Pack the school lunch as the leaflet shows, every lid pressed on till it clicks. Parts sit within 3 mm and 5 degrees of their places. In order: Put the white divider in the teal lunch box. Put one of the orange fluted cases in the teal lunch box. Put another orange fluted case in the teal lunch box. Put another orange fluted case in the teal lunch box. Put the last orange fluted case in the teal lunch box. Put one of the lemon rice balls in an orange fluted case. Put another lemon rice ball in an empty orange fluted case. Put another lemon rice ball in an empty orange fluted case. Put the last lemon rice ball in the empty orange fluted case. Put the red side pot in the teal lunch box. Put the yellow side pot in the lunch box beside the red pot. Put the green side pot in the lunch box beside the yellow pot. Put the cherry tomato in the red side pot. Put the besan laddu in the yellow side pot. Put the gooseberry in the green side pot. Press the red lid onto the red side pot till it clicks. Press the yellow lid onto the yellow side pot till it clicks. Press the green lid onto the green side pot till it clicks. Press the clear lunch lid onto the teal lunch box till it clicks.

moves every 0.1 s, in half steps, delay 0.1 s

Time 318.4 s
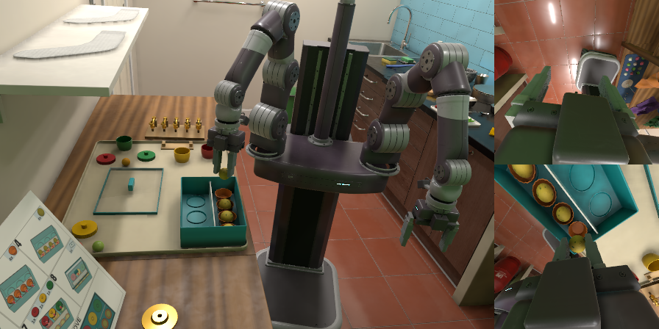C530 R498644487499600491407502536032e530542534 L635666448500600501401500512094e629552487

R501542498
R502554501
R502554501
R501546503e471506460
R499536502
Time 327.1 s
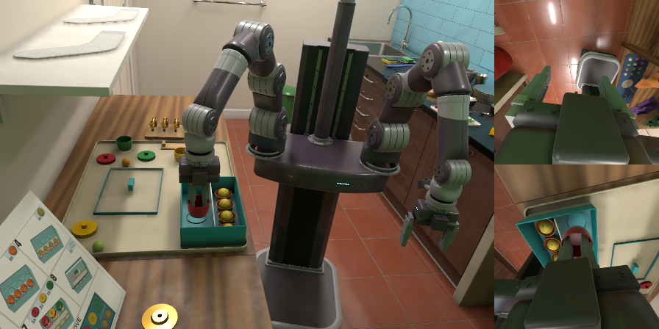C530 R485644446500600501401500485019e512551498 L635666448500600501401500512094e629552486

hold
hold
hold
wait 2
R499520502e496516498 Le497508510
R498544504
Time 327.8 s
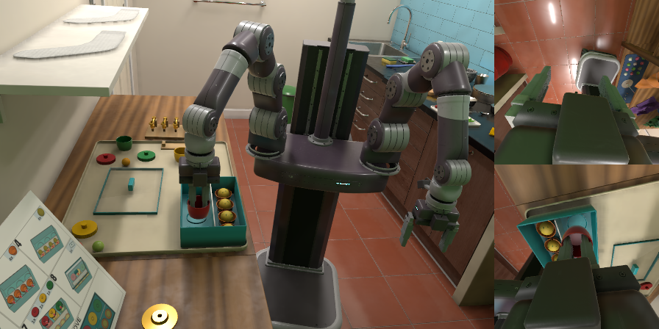C530 R485644446500600500401500485019e512551498 L635666448500600501401500512094e629552486

R498558504
R497556501
R499552502
R501538503
R501526503
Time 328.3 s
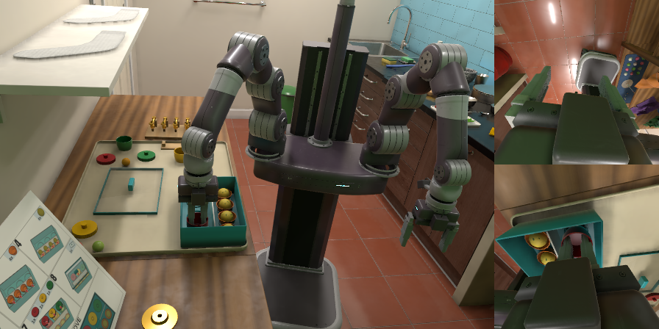C530 R485659446500600501401500485019e509558493 L635666447500600501401500512094e629553488

R502518501
hold
R501502503
hold
hold
R501500503498500499490
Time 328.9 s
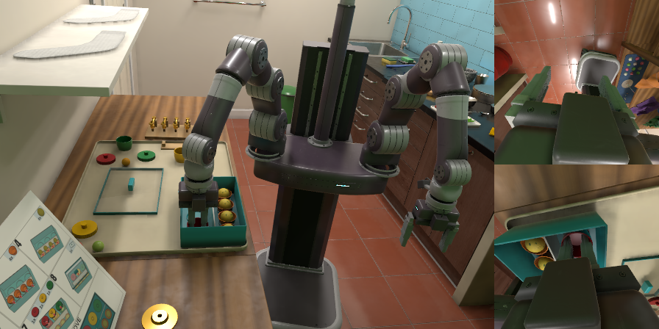C530 R485662446500600500401500485019e508559492 L635666448500600501401500512094e629553488

R501500503498500499490
R501500503500500500493
R500498500500500500491
hold
hold
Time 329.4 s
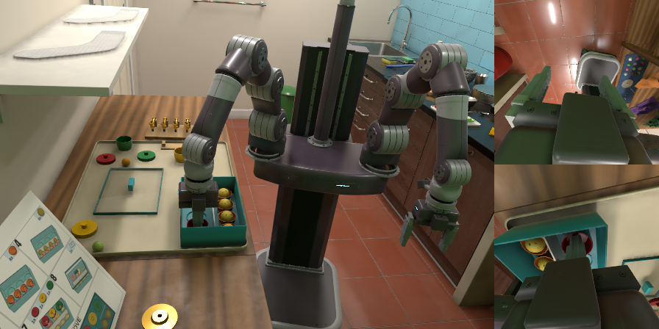C530 R485662446500600500401500484000e508559492 L635666448500600501401500512094e629553488

R501484503
R501458503
R497438514
R491432536
R484444562
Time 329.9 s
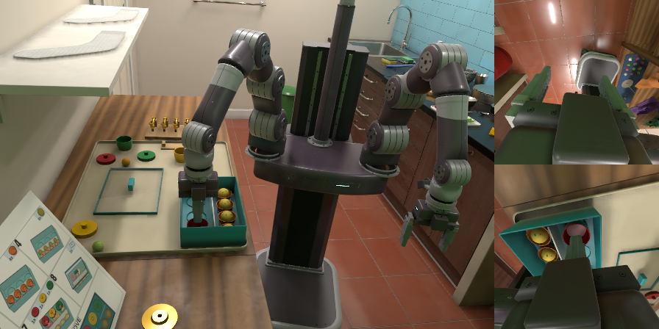C530 R484652449500600500401500485000e510554498 L635666447500600501401500512094e629553488

R479464586
R473480601502500501500
R472486607
R474488608
R474488608
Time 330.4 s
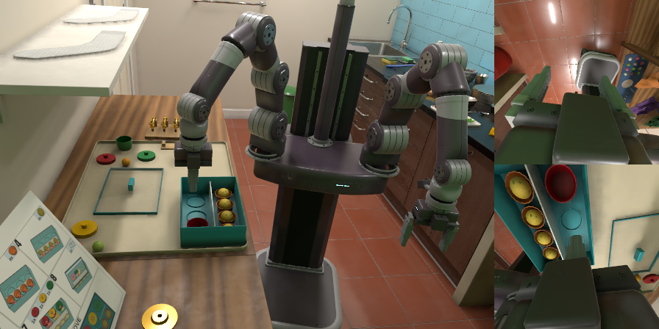C530 R478646471500600499401500485000e513548512 L635666448500600501401500512094e629553488

R472488607
R471492609
R473498610
R473506610
R474510608
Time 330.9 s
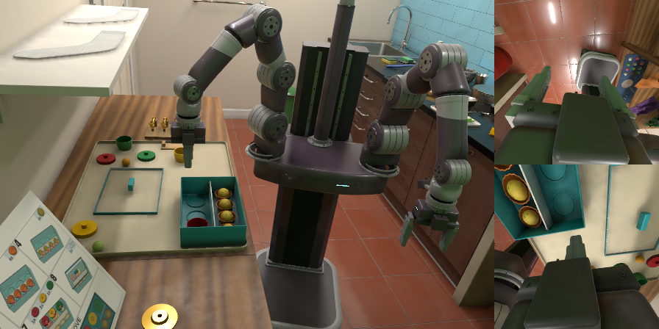C530 R471644498501600499401500485000e517545525 L635666448500600501401500512094e629553487

R474514608
R474518608
R472518607e477500518
R474518603e472502519
R476516600e468504522
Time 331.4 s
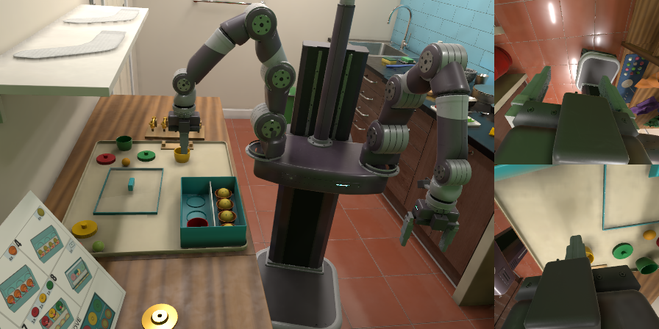C530 R463649527501600498401500485000e513545532 L635666448500600501401500512094e629553487

R479516588e473508522
R483512572e477508519
R488510554e483506516
R490504537e487504512
R495502522e492502507
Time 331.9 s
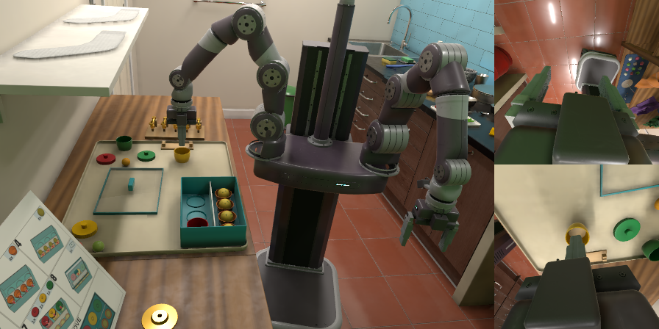C530 R459652543501600499401500485000e508547537 L635666448500600501401500512094e629553487

Re496500503
R499500502
R500500500502500501500
hold
hold
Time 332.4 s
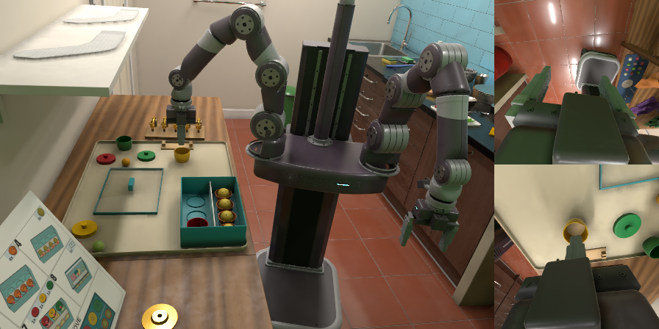C530 R459652545500600500401500485000e507547537 L635666448500600501401500512094e629553487

R502518501
R504538500
R503544499
R503538499
R502528501
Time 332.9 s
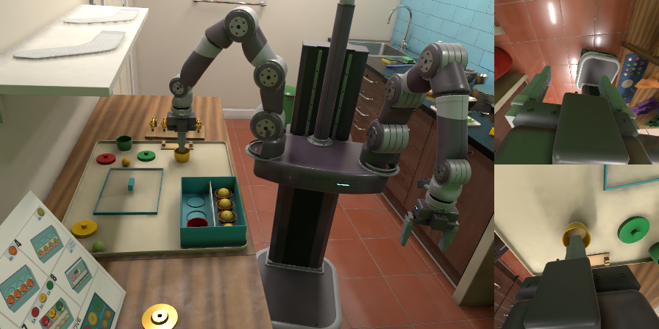C530 R459660544500600500401500485000e502549538 L635666448500600501401500512094e629553487

R502520501
hold
hold
hold
hold
R502500501500500500521
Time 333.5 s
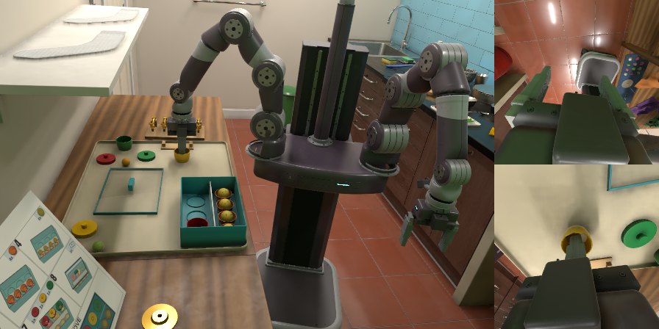C530 R459663544500600500401500485000e500550538 L635666448500600501401500512094e629553487

hold
hold
hold
R500494500
R501472498
R502450492
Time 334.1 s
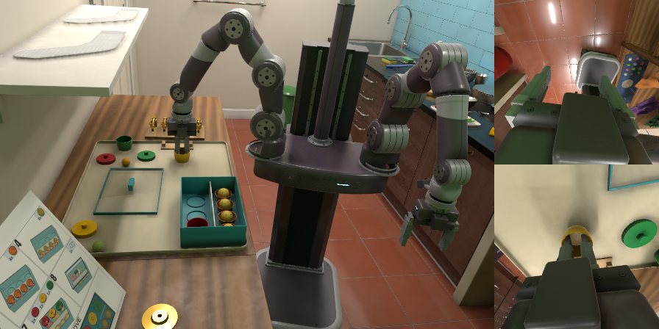C530 R459663545500600500401500485019e500550538 L635666448500600501401500512094e629553487

R511444461
R521454428
R526464405
R527472399
R529474396
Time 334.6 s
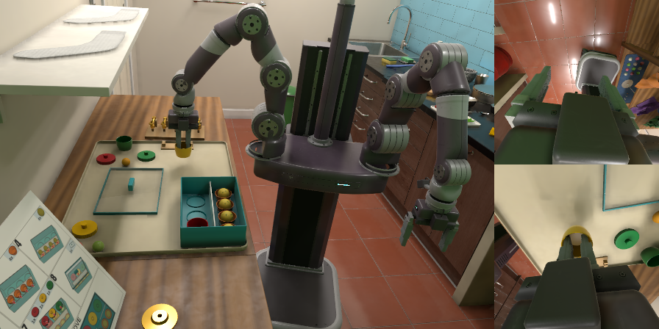C530 R463651532500600501401500485019e512546533 L635666448500600501401500512094e629553487

R531474397
R530474394
R529476396
R529476396
R529476396
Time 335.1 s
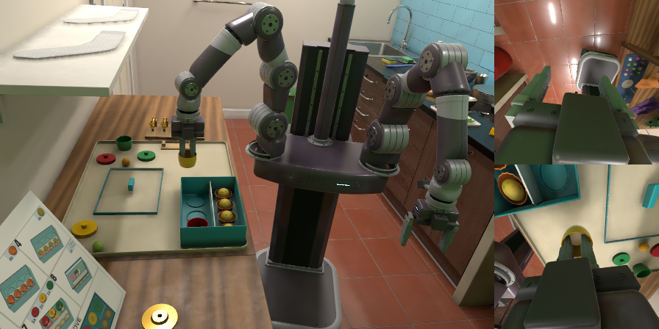C530 R471644503500600502401500485019e519544527 L635666448500600501401500512094e629553487

R530478394
R530484394
R530494398
R527506408496498498500
R521512423
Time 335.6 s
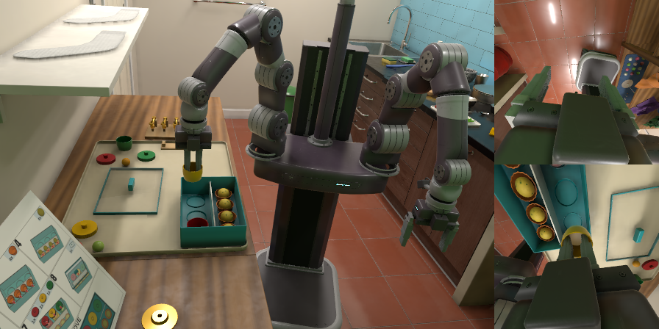C530 R478641479499600502401500485019e517545520 L635666448500600501401500512094e629553487

R518514439
R513512457
R509508473
R505502487
hold
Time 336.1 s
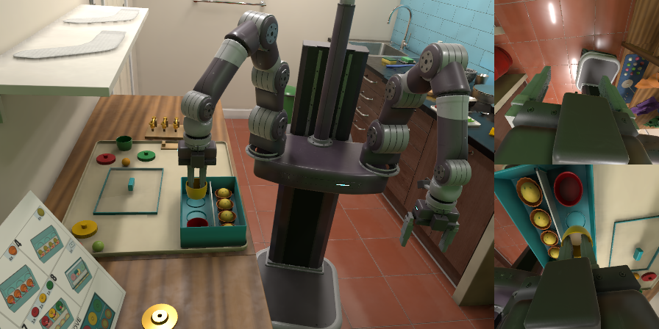C530 R482644464500600501401500484019e514547511 L635666447500600501401500512094e629553487

hold
hold
hold
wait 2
R501522503
R503544504
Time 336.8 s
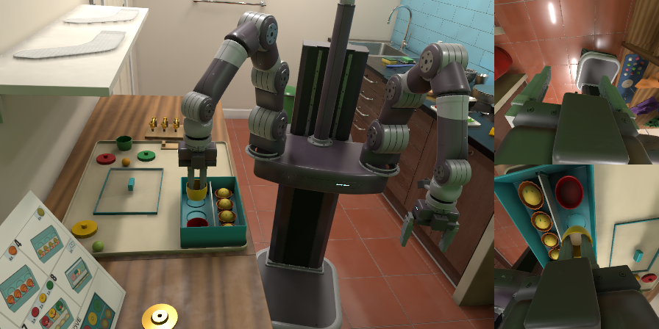C530 R482645464500600500401500484019e513548510 L635666448500600501401500512094e629553487

R503558504
R501560503
R501554503
R501540503
R502526501
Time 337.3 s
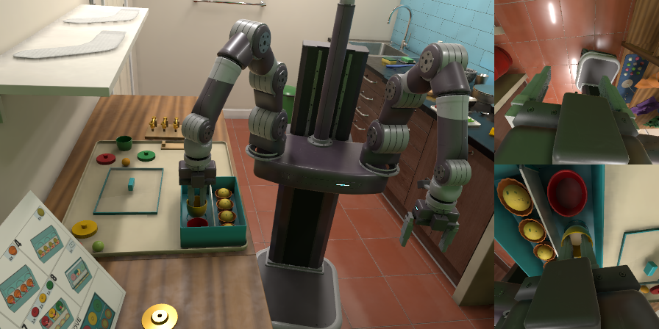C530 R482660464500600501401500484019e509552503 L635666447500600501401500512094e629553487

R502518501
hold
R501502503
hold
hold
R501500503500500500491
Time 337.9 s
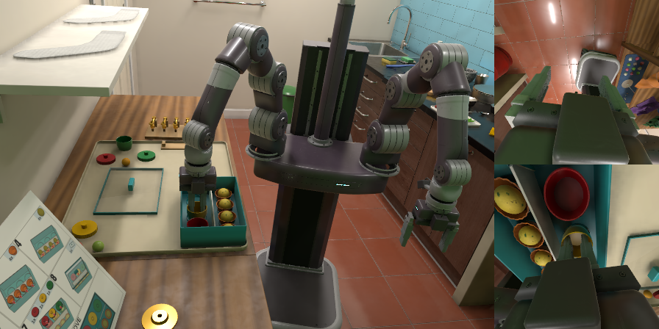C530 R482662464500600500401500484019e508554502 L635666447500600501401500512094e629553487

R499500502500500500491
R499498502500500500491
R499498502500500500491
hold
hold
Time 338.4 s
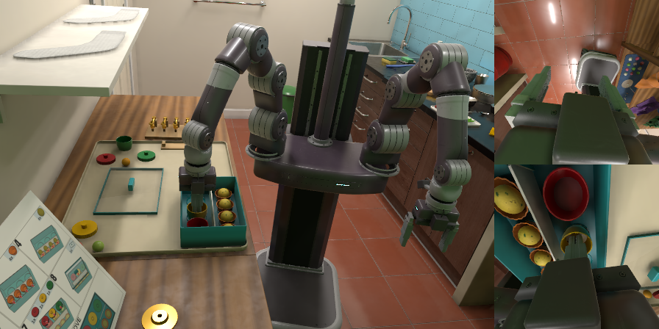C530 R482662464500600501401500484000e508554502 L635666448500600501401500512094e629553487

R502482501
R502456501
R491436513499502502500
R473426536499506502500
R454438559499510502500
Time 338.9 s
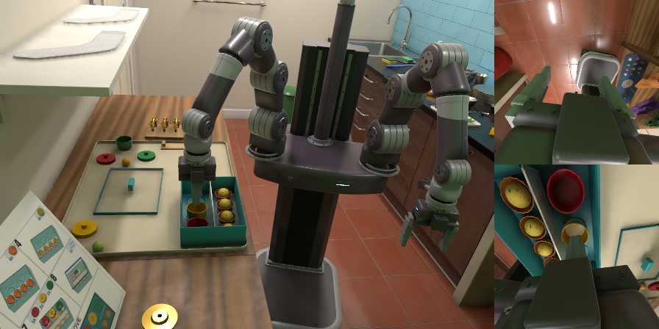C530 R481653466499600500401499485000e511551506 L635666447500600501401500512094e629553487

R439462579501512503500
R430484588502514505500
R429494590502514505500
R428500591502514505500
R429502594502514505500
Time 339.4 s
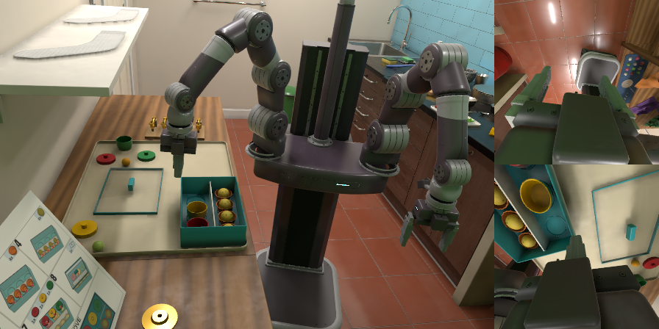C530 R463646488496600499400496497000e510547519 L635666448500600501401500512094e629553487

R427506593502514505500
R428506591502514505500
R428508591502514505500
R430508592502514505500
R430506592501514507500
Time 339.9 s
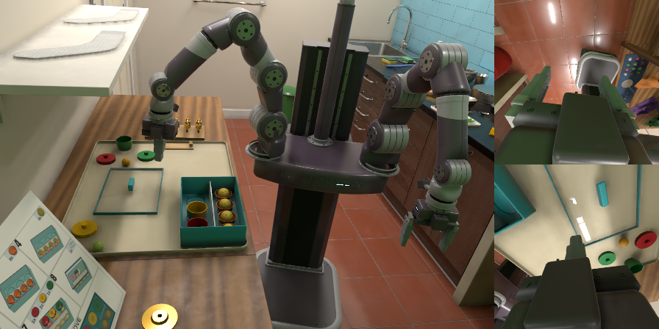C530 R444648511493600500401493510000e501549525 L635666448500600501401500512094e629553487

R428506593503516508500
R428508591504516506500
R428508591502514505500
R430508592502514505500
R430506592502514505500
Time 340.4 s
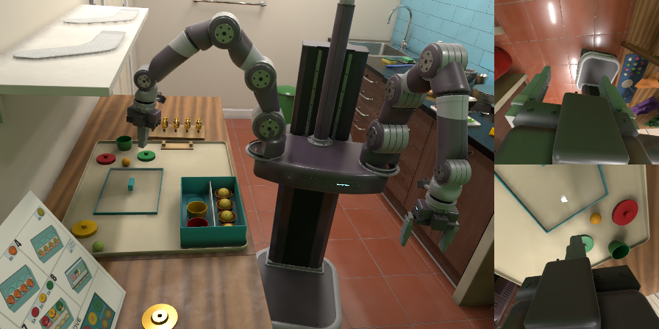C530 R427649531489599500403489522000e492553531 L635666448500600501401500512094e629553487

R431506591502514505500
R433508587501514507500
R443506576502512505500
R452506563502510505500
R465504547502508505500
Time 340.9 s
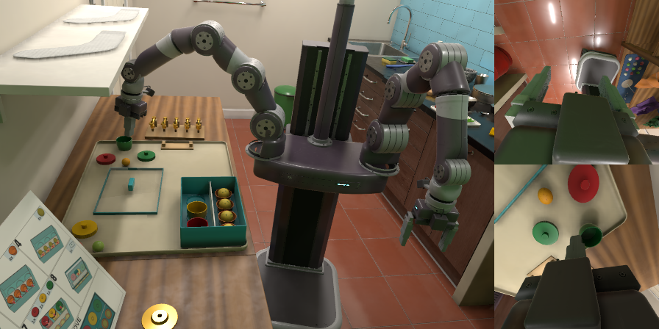C530 R410651554486599502407486533000e478562542 L635666448500600501401500512094e629553487

R477502531
R488500519
R495500509500502500500
hold
hold
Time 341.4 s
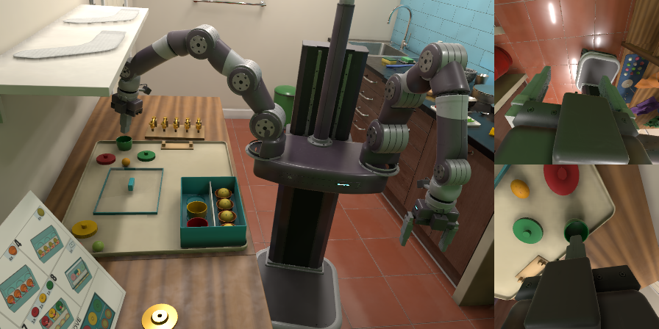C530 R406652558485599503408485536000e475565545 L635666448500600501401500512094e629553487

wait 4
R504496497
hold
hold
hold
R501518498
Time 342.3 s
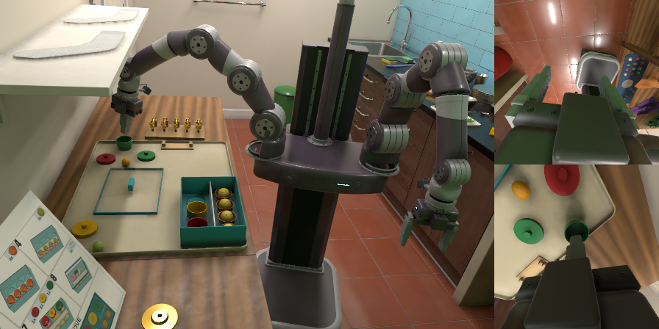C530 R406651558485599503408485536000e476565544 L635666448500600501401500512094e629553487

R499536497
R496544498
R496538500
R497528501
R499520502
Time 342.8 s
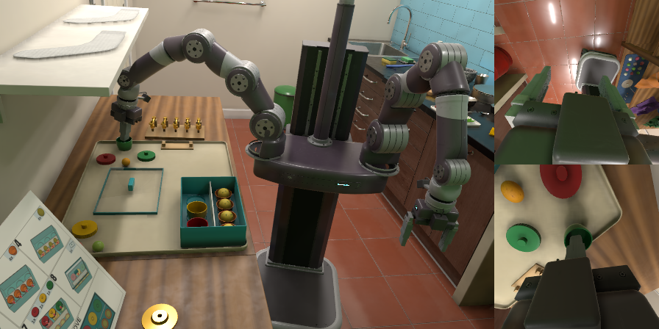C530 R405660558485599503408485536000e472568545 L635666448500600501401500512094e629553487

hold
hold
R503498499
hold
R503498499502500501521
R502498501
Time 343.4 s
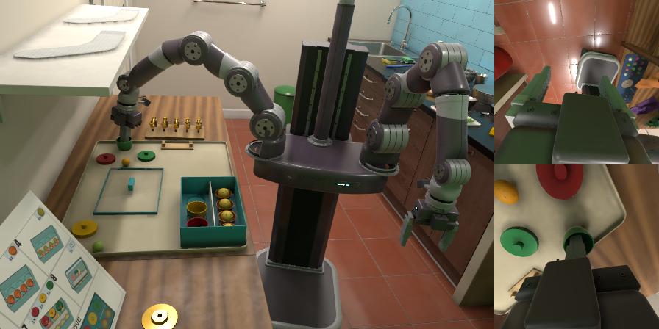C530 R405663558485599503408485536000e471570545 L635666448500600501401500512094e629553487

hold
hold
R503492499
R507470495
R514448485500498500500
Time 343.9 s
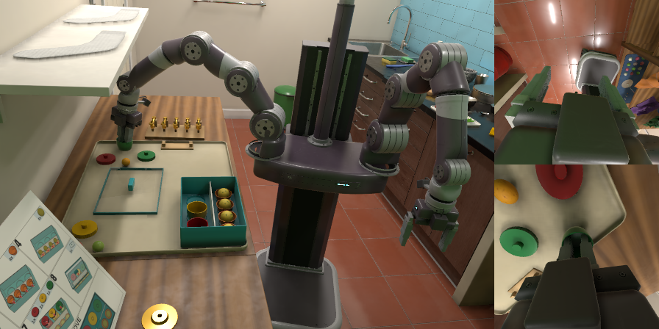C530 R405662558485599504408484536018e472568544 L635666448500600501401500512094e629553487

R541450460500492500500
R565468434500486500500
R579478421500482500500
R581482416498482499500
R581482416498484499500
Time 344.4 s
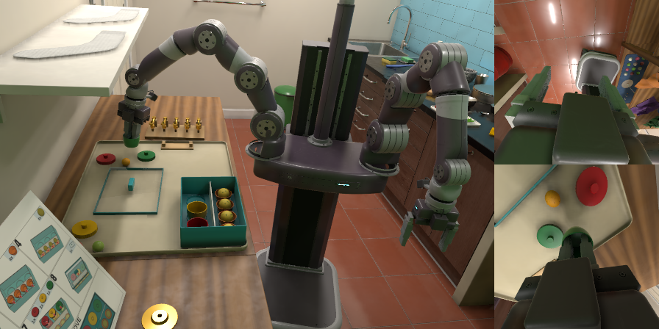C530 R419653544483599502405483526018e486556537 L635666448500600501401500512094e629553487

R583482417498484499500
R583482417499482497500
R584482415499482497500
R582482414498482499500
R584482415498484499500
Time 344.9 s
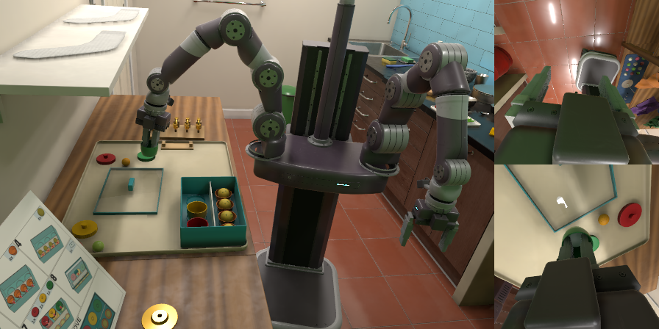C530 R440648522483599500402483512018e504548529 L635666448500600501401500512094e629553487

R583484417499484497500
R583484417499482497500
R582482414497482496500
R581482416496484498500
R580486418498482499500
